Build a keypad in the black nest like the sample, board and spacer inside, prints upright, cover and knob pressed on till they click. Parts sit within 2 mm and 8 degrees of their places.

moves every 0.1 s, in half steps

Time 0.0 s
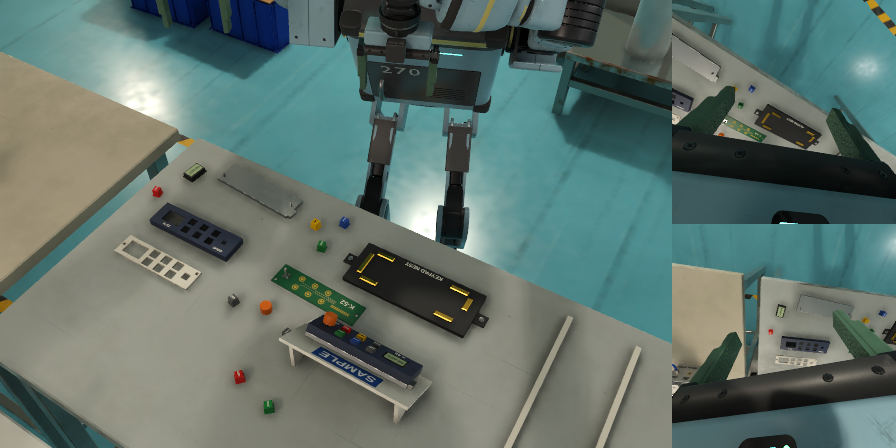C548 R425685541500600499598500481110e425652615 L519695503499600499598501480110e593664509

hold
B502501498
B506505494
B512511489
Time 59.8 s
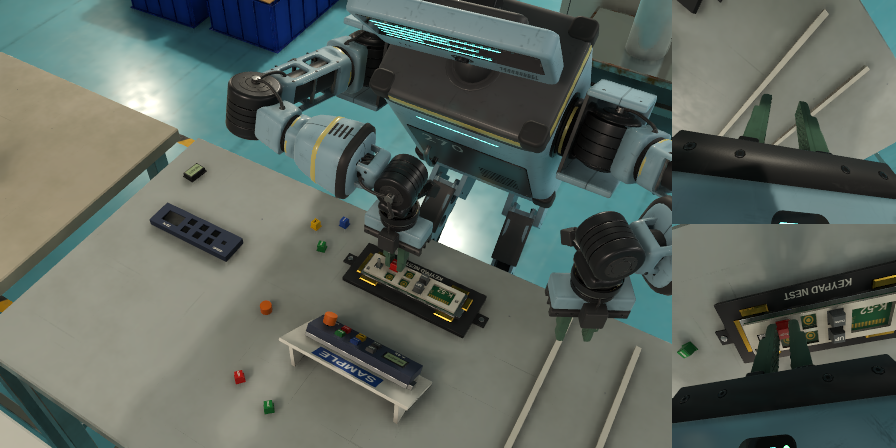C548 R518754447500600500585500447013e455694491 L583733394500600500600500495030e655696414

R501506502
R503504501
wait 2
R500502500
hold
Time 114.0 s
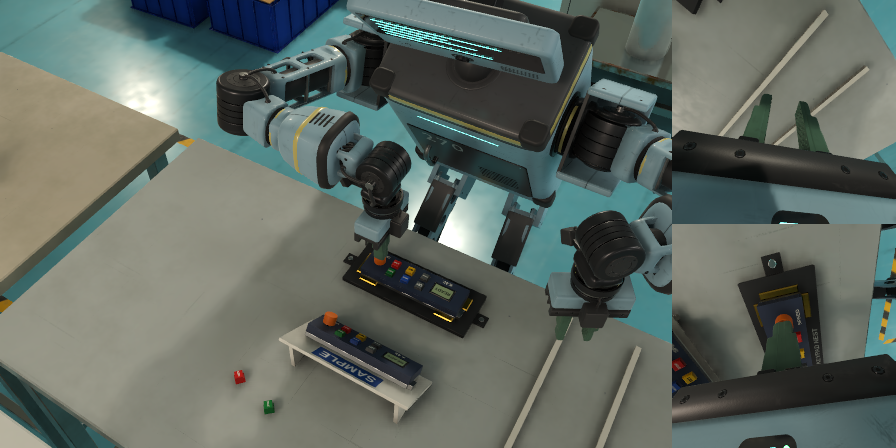C548 R511749449500600499553501585000e450696496 L583733394500600500600500495030e655696414

R500534500
R500534500
hold
R500526500e498504501
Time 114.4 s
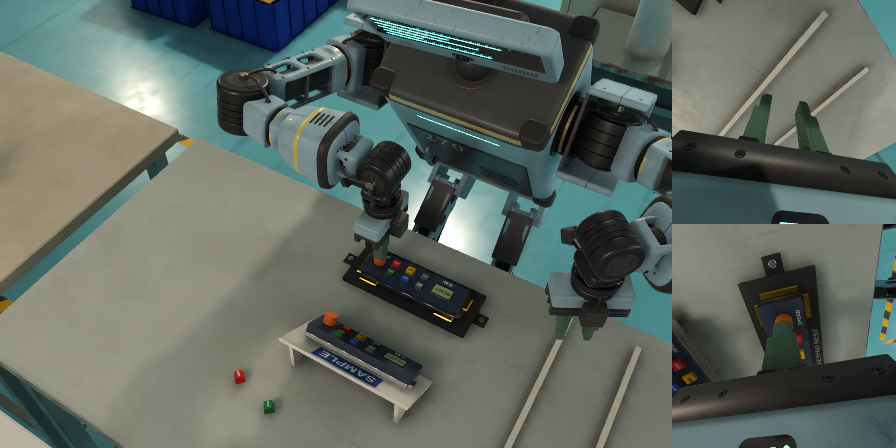C548 R511749449500600499553501585000e450696496 L583733395500600500600500495030e655696414

R500516500
R500510500
R500504500
hold
hold
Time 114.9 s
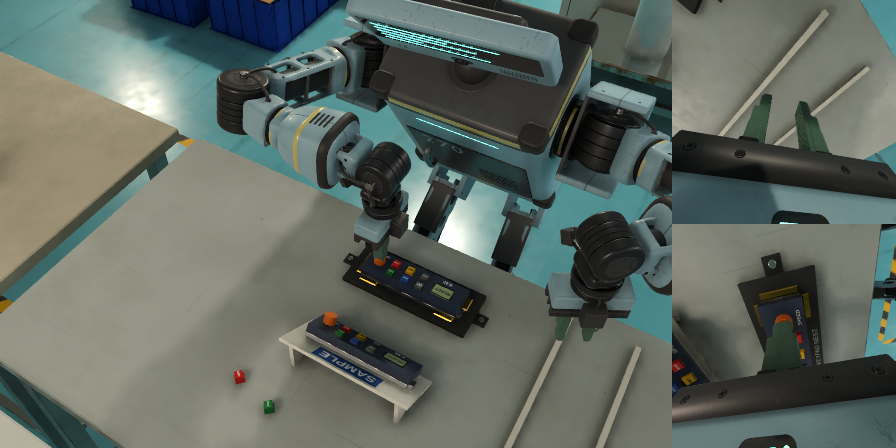C548 R511749449500600500553500585000e450695496 L583733394500600500600500495030e655697414

R500482500500500500530
R493462504500502500500
R462456517500510500500
R427464532500516500500
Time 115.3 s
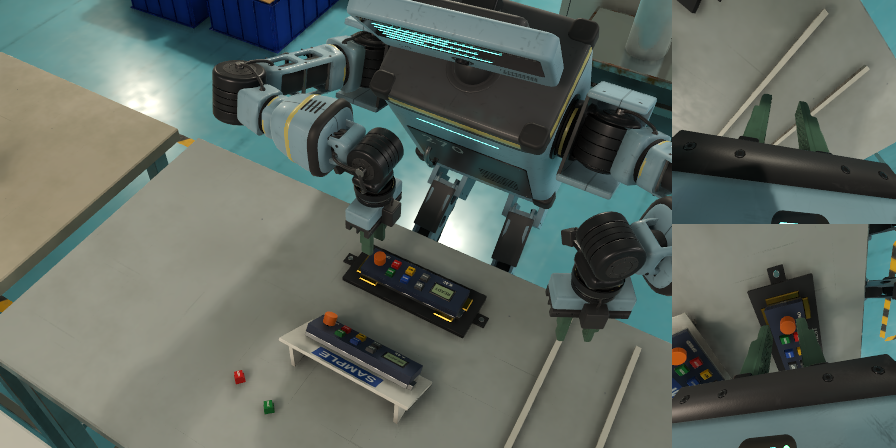C548 R505741451500600500557500582030e448693499 L583733394500600500600500495030e655697414

R404472541500524500500e445490577
R398480546502528499500e445496586
R398482547500530500500e449502590
R396482547501532502500e455502594
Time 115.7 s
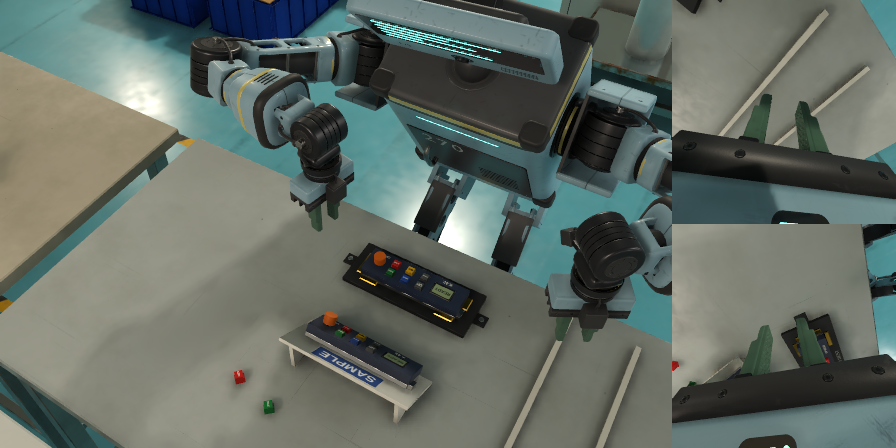C548 R483737461500600500573500568030e435692518 L583733394500600500600500495030e655696414

R395480546501530502500e464504589
R400482546500526500500e471508586
R418486537500520500500
R442490527503512501500
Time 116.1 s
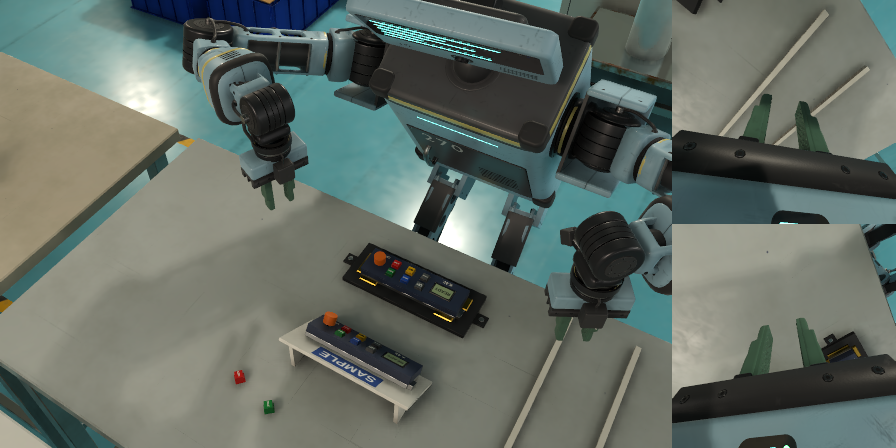C548 R463733470501600500584500554030e429694536 L583733394500600500600500495030e655696414

R470494513503506501500
hold
hold
hold
hold
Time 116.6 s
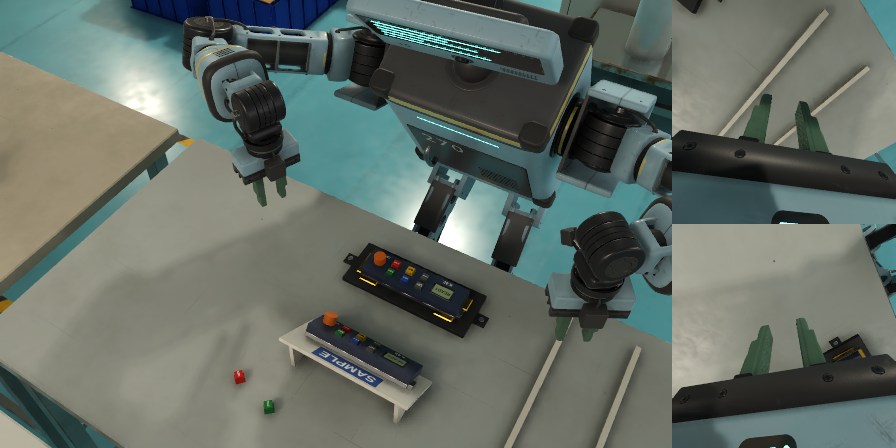C548 R461733471500600501585500553030e428694539 L583733394500600500600500495030e655696414

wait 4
R498500501
hold
hold
hold
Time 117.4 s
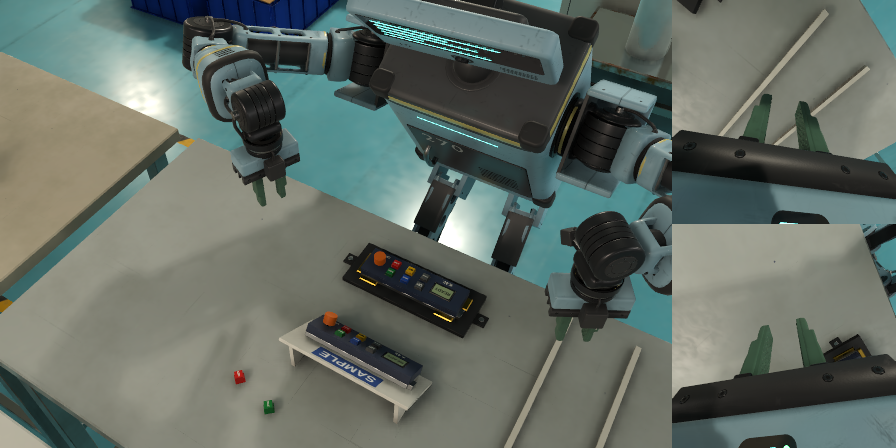C548 R460733471500600501585500553030e428694539 L583733394500600500600500495030e655696414

hold
hold
hold
hold
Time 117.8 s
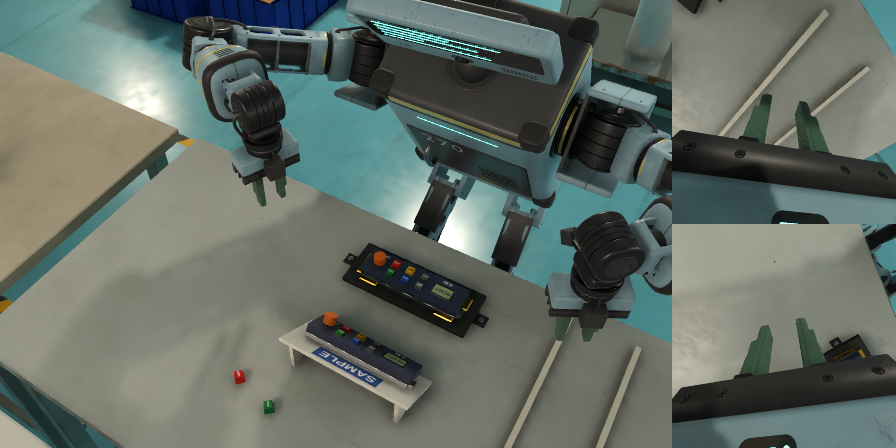C548 R460733471500600501585500553030e428694539 L583733394500600500600500495030e655696414

done
